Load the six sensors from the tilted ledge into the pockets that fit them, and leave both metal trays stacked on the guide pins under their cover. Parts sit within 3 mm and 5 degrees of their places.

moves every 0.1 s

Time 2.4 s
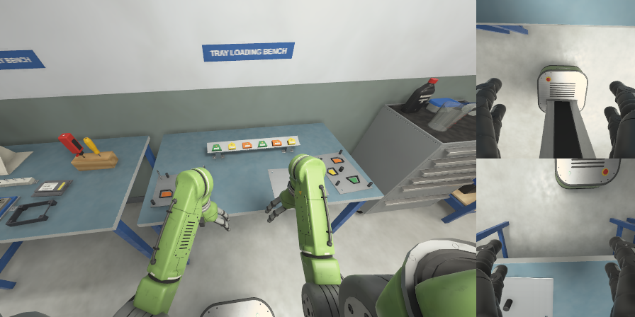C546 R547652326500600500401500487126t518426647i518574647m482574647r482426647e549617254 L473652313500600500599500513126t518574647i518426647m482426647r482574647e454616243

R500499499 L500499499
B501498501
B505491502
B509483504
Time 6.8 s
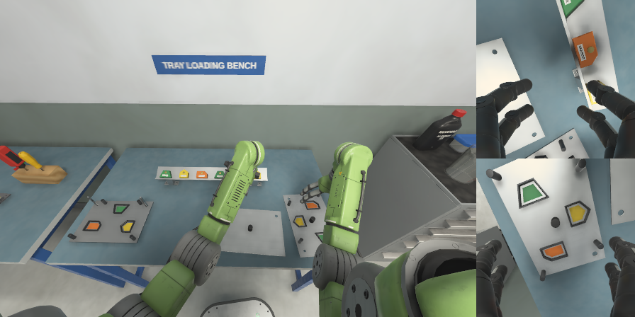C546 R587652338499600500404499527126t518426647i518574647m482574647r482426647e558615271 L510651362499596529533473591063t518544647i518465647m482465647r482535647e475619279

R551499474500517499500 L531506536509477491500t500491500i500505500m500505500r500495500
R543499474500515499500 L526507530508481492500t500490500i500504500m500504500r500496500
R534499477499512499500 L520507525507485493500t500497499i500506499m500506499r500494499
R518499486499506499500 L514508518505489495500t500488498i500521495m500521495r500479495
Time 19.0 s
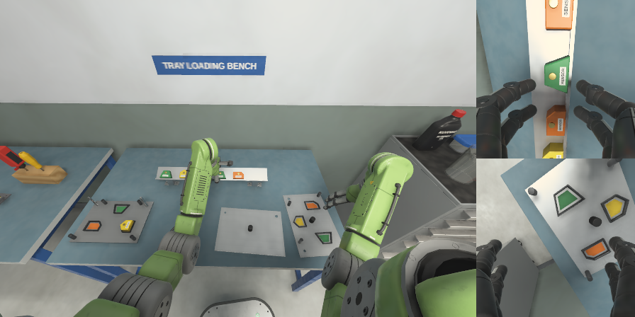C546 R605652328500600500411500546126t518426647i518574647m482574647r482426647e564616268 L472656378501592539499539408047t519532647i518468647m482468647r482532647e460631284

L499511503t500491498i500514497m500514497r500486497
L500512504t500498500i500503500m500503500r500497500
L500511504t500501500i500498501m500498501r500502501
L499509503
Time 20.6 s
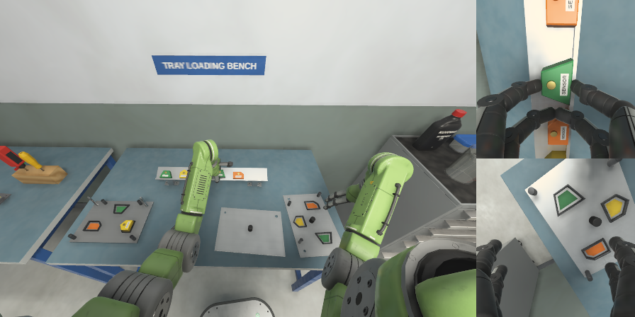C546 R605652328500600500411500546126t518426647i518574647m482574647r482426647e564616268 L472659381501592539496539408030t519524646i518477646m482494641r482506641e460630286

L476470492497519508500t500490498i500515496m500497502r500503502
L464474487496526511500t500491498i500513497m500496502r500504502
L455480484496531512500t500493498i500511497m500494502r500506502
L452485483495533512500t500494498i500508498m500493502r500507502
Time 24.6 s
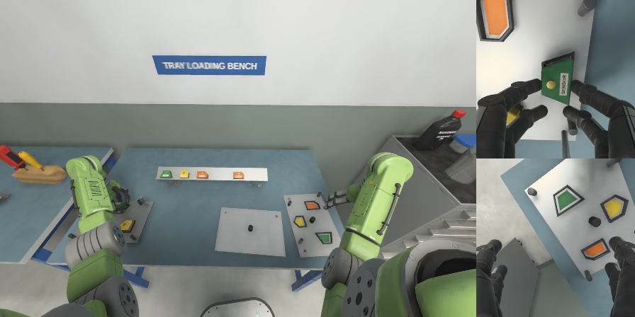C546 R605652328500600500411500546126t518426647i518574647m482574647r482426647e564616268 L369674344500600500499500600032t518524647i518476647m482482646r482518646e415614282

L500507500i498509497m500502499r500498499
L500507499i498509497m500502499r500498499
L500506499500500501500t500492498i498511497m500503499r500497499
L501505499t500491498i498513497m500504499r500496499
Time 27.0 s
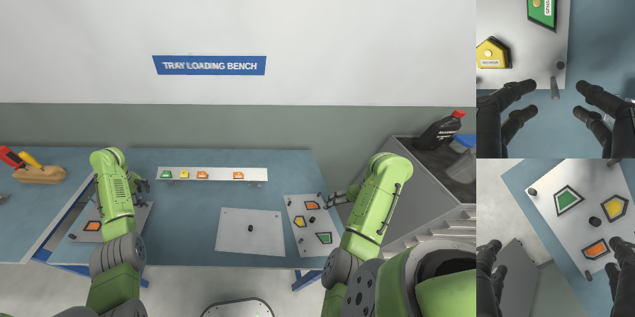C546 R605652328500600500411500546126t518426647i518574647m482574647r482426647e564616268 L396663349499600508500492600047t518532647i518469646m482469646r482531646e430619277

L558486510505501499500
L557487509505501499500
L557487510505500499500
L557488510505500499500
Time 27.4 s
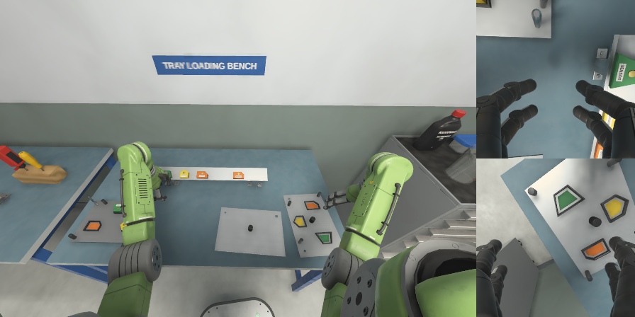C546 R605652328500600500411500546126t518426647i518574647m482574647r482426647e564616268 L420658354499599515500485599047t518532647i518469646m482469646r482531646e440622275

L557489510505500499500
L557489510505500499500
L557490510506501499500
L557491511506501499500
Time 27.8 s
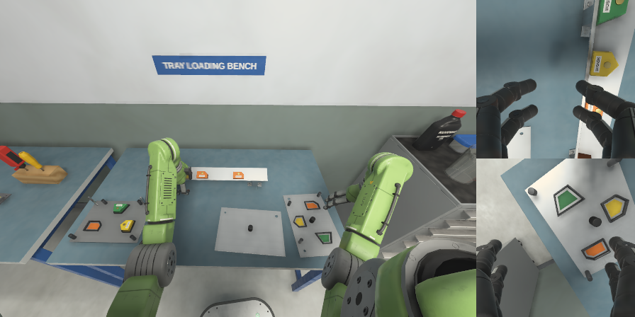C546 R605652328500600500411500546126t518426647i518574647m482574647r482426647e564616268 L445653360499597523501477597047t518532647i518469646m482469646r482531646e449623275

L557492511506500499500
L557493512505500499500
L556494512505501499500
L556496513505501499500
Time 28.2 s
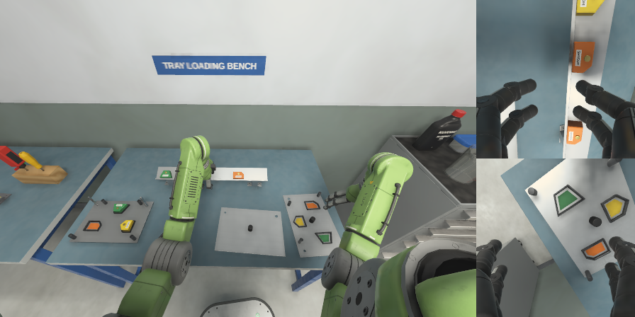C546 R605652328500600500411500546126t518426647i518574647m482574647r482426647e564616268 L469650366499595530501470595047t518532647i518469646m482469646r482531646e458623278

L555498513506500499500
L550501513505500499500
L544504513504500499500
L535508513504500499500
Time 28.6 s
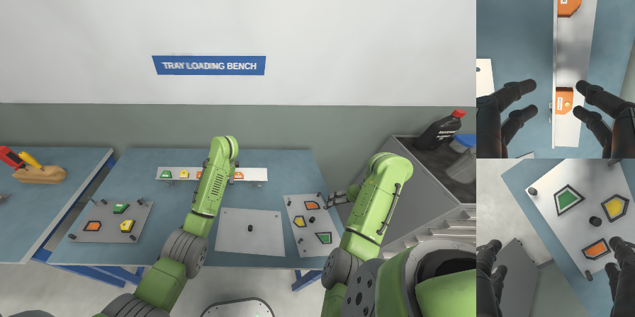C546 R604652328500600500411500546126t518426647i518574647m482574647r482426647e564616268 L491651372500593536501464593047t518532647i518469646m482469646r482531646e468622282

L525512511
L514513509503501500500
L506512506
L500507503
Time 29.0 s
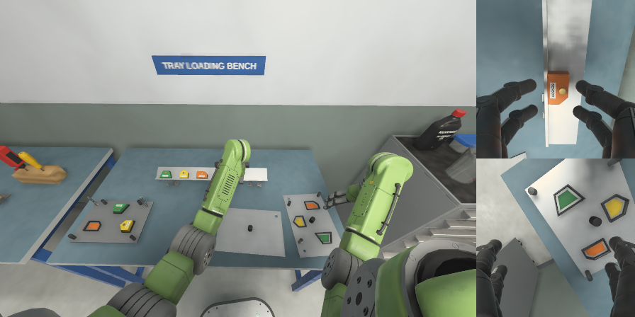C546 R604652328500600500411500546126t518426647i518574647m482574647r482426647e564616268 L499656377500592539502461592047t518532647i518469646m482469646r482531646e471622284

hold
hold
hold
hold
hold
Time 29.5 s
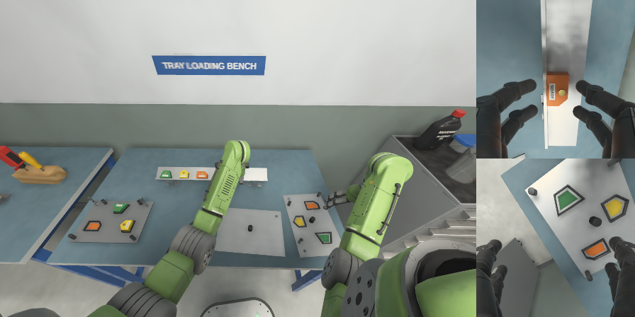C546 R604652328500600500411500546126t518426647i518574647m482574647r482426647e564616268 L499657377500592539502461592047t518532647i518469646m482469646r482531646e471622284

L498499498
L497499498
hold
hold
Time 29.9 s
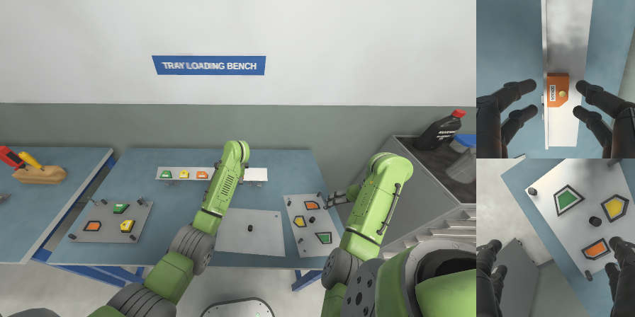C546 R604652328500600500411500546126t518426647i518574647m482574647r482426647e564616268 L499657377500592539502461592047t518532647i518469646m482469646r482531646e471622284

hold
L499505503500499499500t500496499i500503500m500503500r500497500
L499510507i500505499m500505499r500495499
L499512507t500498500i500501500m500501500r500499500
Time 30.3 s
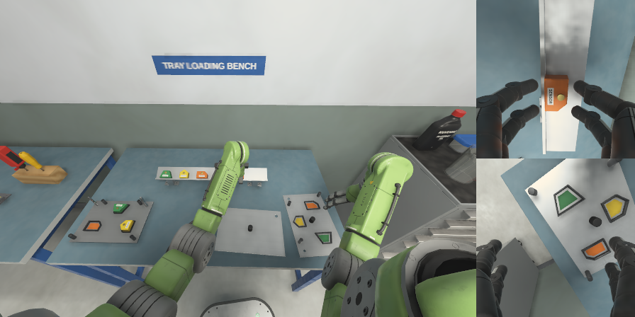C546 R604652328500600500411500546126t518426647i518574647m482574647r482426647e564616268 L498660379500592539500461592041t518529646i518472646m482472646r482528646e471622285

L499511504t500497500i500504500m500504500r500496500
L499508502t500492499i500512498m500511498r500489498
L499506501t500497501i500503501m500503501r500497501
L499503501t500496501i500503501m500503501r500497501
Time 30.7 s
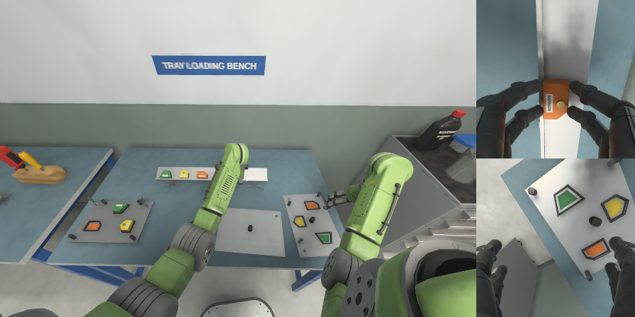C546 R604652328500600500411500546126t518426647i518574647m482574647r482426647e564616268 L498663381500592539500461592032t518524646i518476646m482476646r482524646e471622286

L499503500t500499500i500503500m500502500r500498500
Lt500492497i500512496m500512496r500488496
Lt500487495i500520493m500520493r500480493
Lt500486495i500520493m500520493r500480493
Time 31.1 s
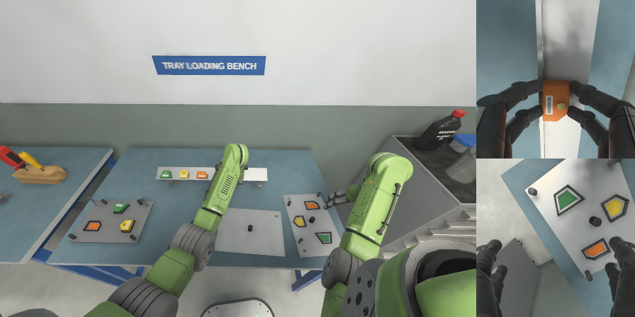C546 R604652328500600500411500546126t518426647i518574647m482574647r482426647e564616268 L498664381500592539500461592028t518523646i518478646m482478646r482522646e471622286

hold
L500499499
L500493499
L498485499
L489478496500500500500
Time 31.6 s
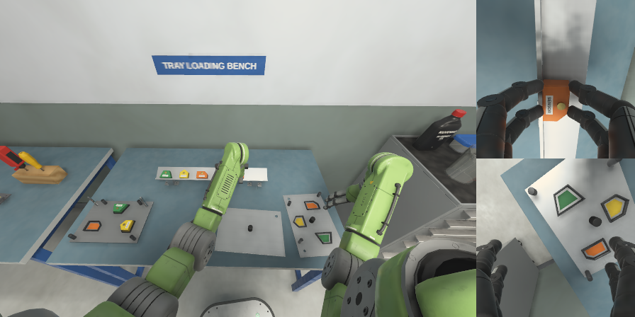C546 R604652328500600500411500546126t518426647i518574647m482574647r482426647e564616268 L498661381500592539501461592028t518523646i518478646m482478646r482523646e471622286

L478476492499500500500
L463481486498500500500
L450486482497500500500
L443491480496500500500
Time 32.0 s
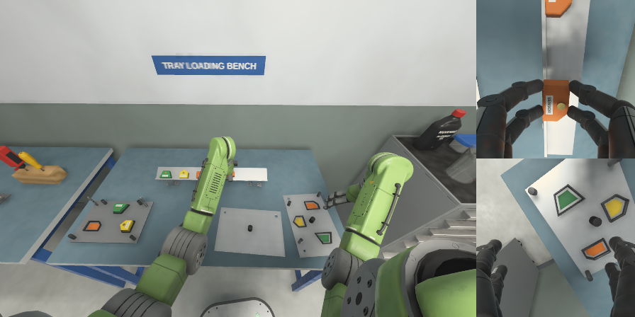C546 R604652328500600500411500546126t518426647i518574647m482574647r482426647e564616268 L484653376501593537501463593028t518523646i518478646m482478646r482522646e464623283

L441494480495499500500
L441496479495499500500
L441497479495500501500
L441498479495500501500
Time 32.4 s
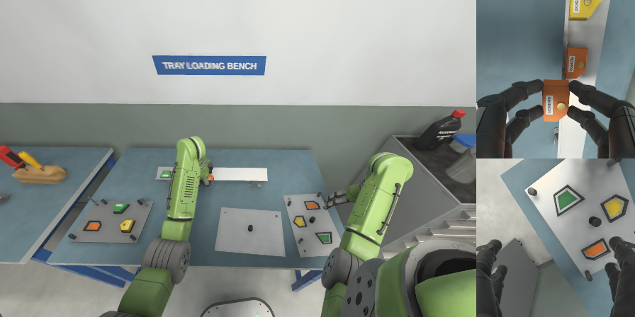C546 R605652328500600500411500546126t518426647i518574647m482574647r482426647e564616268 L461652367501595531500469595028t518523646i518478646m482478646r482522646e455625277

L440499479495500501500
R499499499 L440501479495499500500
L440502478495499500500
L440502478495500501500
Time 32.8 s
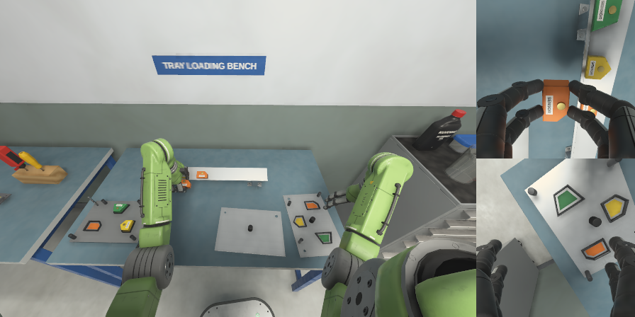C546 R605652328500600500411500546126t518426647i518574647m482574647r482426647e564616268 L439652359501597526500474597028t518523646i518478646m482478646r482522646e445624273

L441502479495500501500
L442503479494500501500
L442504479495500501500
L442504479495499500500
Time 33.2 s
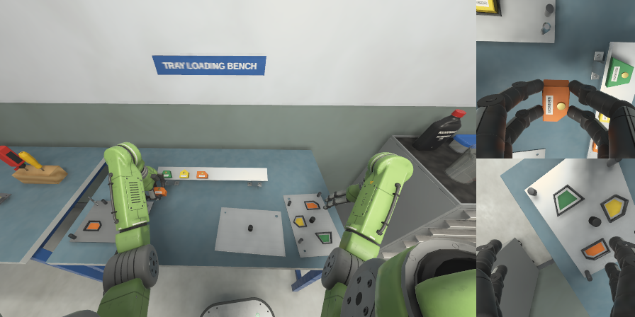C546 R605652328500600500411500546126t518426647i518574647m482574647r482426647e564616268 L414653350501598519500481598028t518523646i518478646m482478646r482522646e437622271

L442505479495499500500
L442506479495500501500
L442507479496500501500
L443508479496500501500
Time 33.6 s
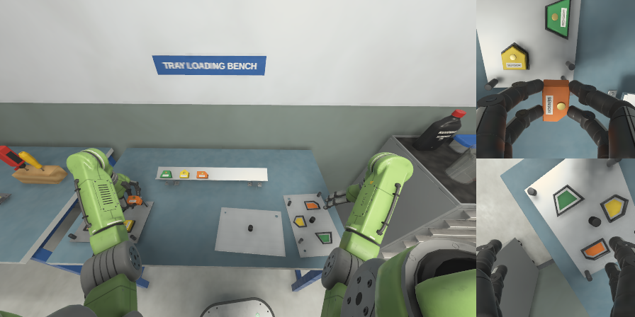C546 R605652328500600500411500546126t518426647i518574647m482574647r482426647e564616268 L390656341501599512500488599028t518523646i518478646m482478646r482522646e426618271

L443509479496500501500
L443510480496500501500
L445512480496499501500
L448514481496499501500
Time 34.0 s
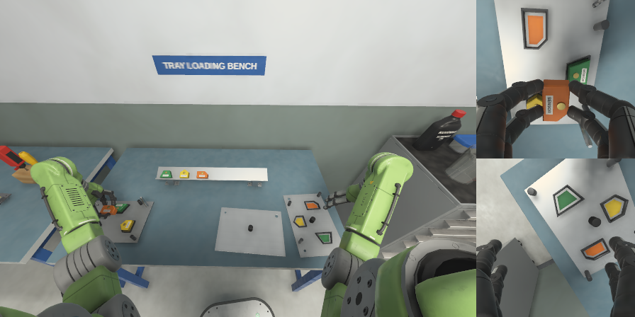C546 R605652328500600500411500546126t518426647i518574647m482574647r482426647e564616268 L363661331502600505499495600028t518523646i518478646m482478646r482523646e414614273

L452516482497500501500
L461518485498500502500
L471519489499500502500
L482517493499500501500
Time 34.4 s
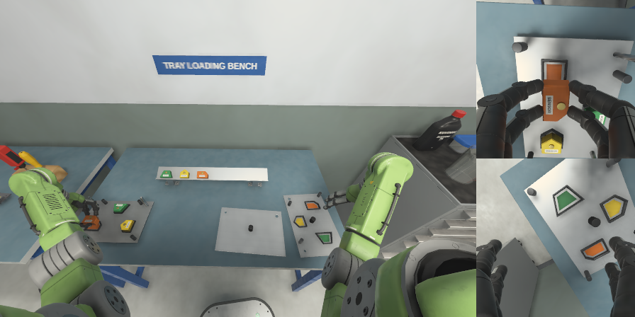C546 R605652328500600500411500546126t518426647i518574647m482574647r482426647e565616268 L346669324501600501499499600028t518523646i518478646m482478646r482523646e404611274

L490515496
L497509499
hold
hold
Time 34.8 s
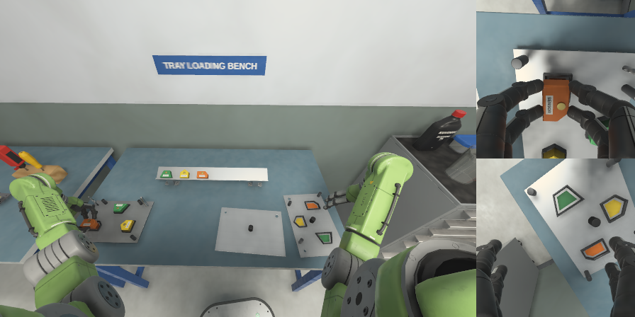C546 R605652328500600500411500546126t518426647i518574647m482574647r482426647e565616268 L343674323501600500499500600028t518523646i518478646m482478646r482523646e402611274

L501499499500500501500
L501500499
L502502500500500501500
L502505501
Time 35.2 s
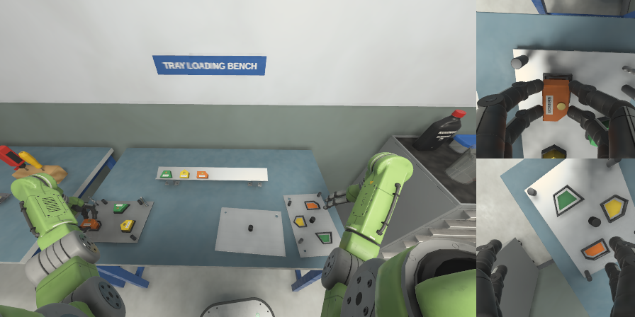C546 R605652328500600500411500546126t518426647i518574647m482574647r482426647e565616268 L343674323500600500499500600028t518523646i518478646m482478646r482523646e402612274

L502507501500500501500
L501506500
L501505498
L501504498t500491497i500515495m500514495r500485495
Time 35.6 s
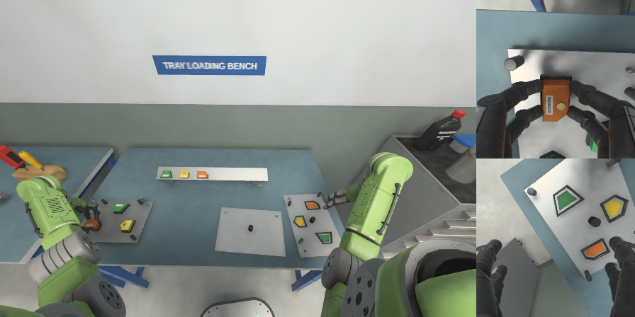C546 R605652328500600500411500546126t518426647i518574647m482574647r482426647e565616268 L343677324499600500499500600028t518523646i518478646m482478646r482522646e403613274

L501504499t500497499i500505499m500505499r500495499
L501502500t500501500i500499500m500499500r500501500
Lt500501500i500499500m500499500r500501500
Lt500502500i500498500m500499500r500502500
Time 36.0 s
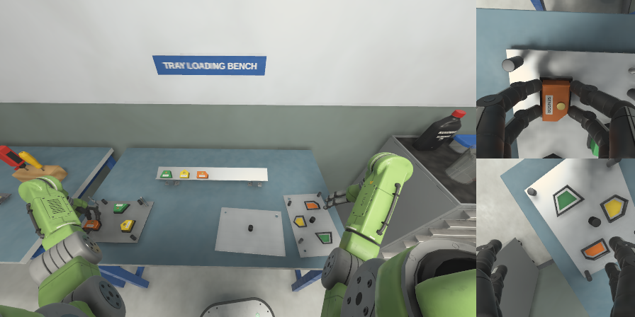C546 R605652328500600500411500546126t518426647i518574647m482574647r482426647e564616268 L343678324499600500499500600032t518524646i518476646m482476646r482524646e403613274

Lt500502500i500498500m500498500r500502500
Lt500504500i500497500m500497500r500504500
Lt500503500m500497500r500503500
Li500497500m500497500
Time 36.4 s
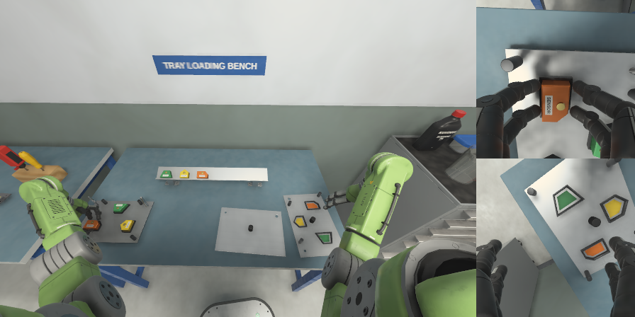C546 R605652328500600500411500546126t518426647i518574647m482574647r482426647e565616268 L343679324499600500499500600039t518528646i518473646m482473646r482528646e403614274

Lt500501500r500502500
L502498499i500498500
Lm500499500
L502499499
Lt500501500
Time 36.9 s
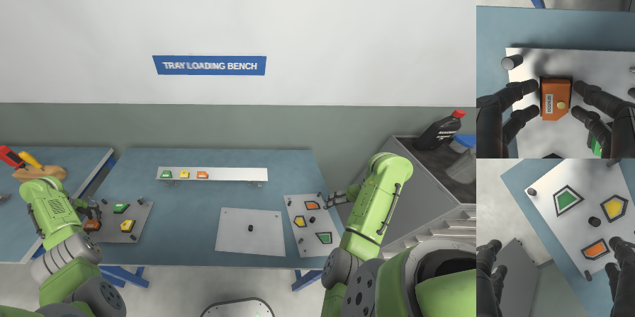C546 R605652328500600500411500546126t518426647i518574647m482574647r482426647e565616268 L344679324499600500499500600041t518529646i518471646m482471646r482529646e403614274

hold
L500495499t500496501i500504501m500504501r500496501
L500488499t500496499i500505499m500505499r500495499
L503482499501498498500t500499500i500501500m500501500r500499500
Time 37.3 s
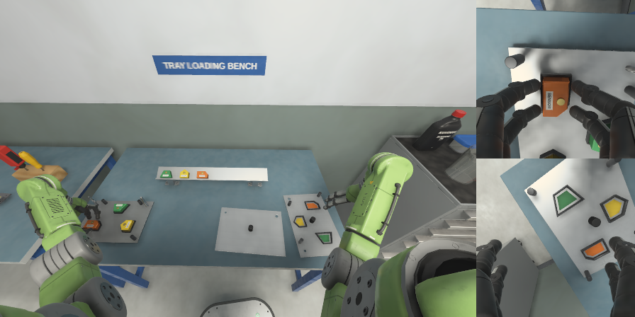C546 R605652328500600500411500546126t518426647i518574647m482574647r482426647e565616268 L344675324499600500499500600035t518526646i518474646m482475646r482526646e403613274

L507480500503493494500t500498499i500503499m500503499r500497499
L511479502505487490500t500492499i500510498m500510498r500490498
L515480503505483486500t500499500i500501500m500501500r500499500
L518483504505481484500t500495499i500509498m500508498r500492498
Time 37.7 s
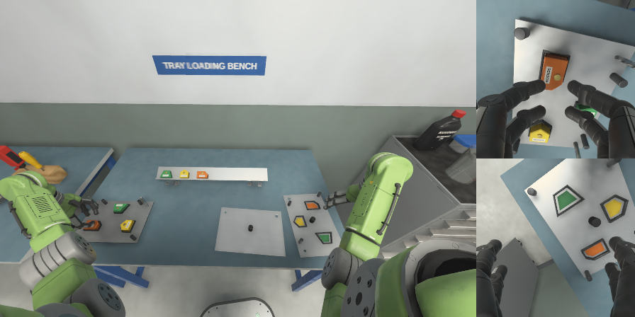C546 R605652328500600500411500546126t518426647i518574647m482574647r482426647e564616268 L349667325514599508479495598027t518522646i518479645m482479645r482521645e401611273

L519485504504481484500t500504502i500495502m500495502r500505502
L518487504503483484500t500503501i500496501
L516489503503486486500
L514493503502489489500t500501500
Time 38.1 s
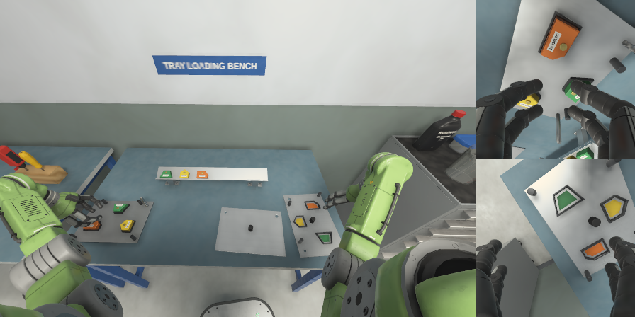C546 R605652328500600500411500546126t518426647i518574647m482574647r482426647e565616268 L356663328530594517457497590033t518525647i518476646m482476647r482524647e400609271

L512498502501492492500
L508500501500495494500
hold
hold
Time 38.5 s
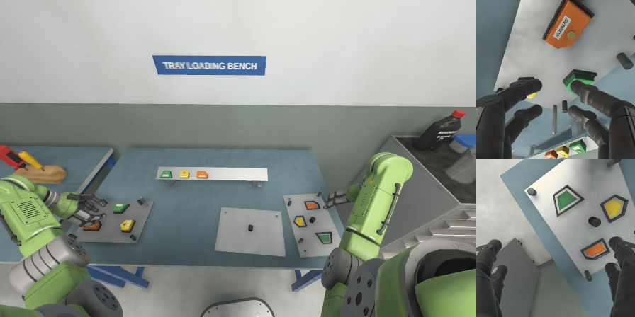C546 R605652328500600500411500546126t518426647i518574647m482574647r482426647e565616268 L359662329536591521450500587033t518525647i518475646m482475647r482525647e399610271

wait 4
L502500499
hold
hold
hold
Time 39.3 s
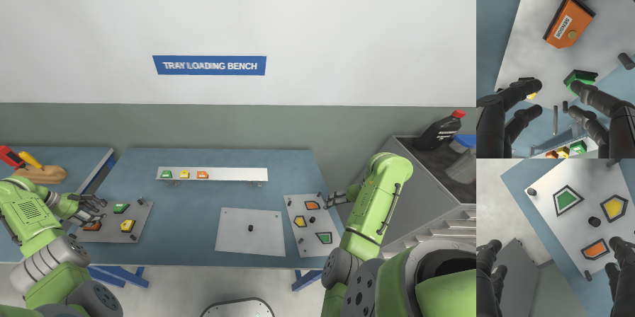C546 R605652328500600500411500546126t518426647i518574647m482574647r482426647e565616268 L359663329536591521450500587033t518525647i518475646m482475647r482525647e399610271

L508496499500498501500
L517493500499496501500
L528492502498493501500
L537492502497490501500
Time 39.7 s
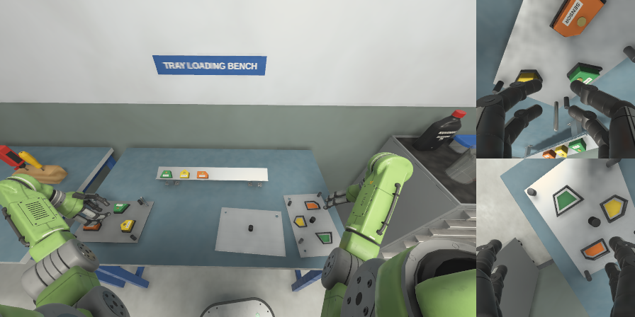C546 R605652328500600500411500546126t518426647i518574647m482574647r482426647e565616268 L366661329533592521445501584033t518525647i518475646m482475647r482525647e405614269

L549493503496487502500
L557494504496485502500
L561495505495483502500
L562495505495481501500
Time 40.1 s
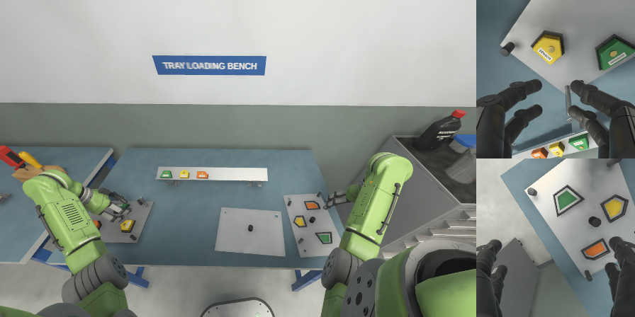C546 R605652328500600500411500546126t518426647i518574647m482574647r482426647e564616268 L387658331525594522428502569033t518525647i518475646m482475647r482525647e422624264

L563496505496480501500
L563497505497479502500
L563497505497478502500
L564497505497478502500
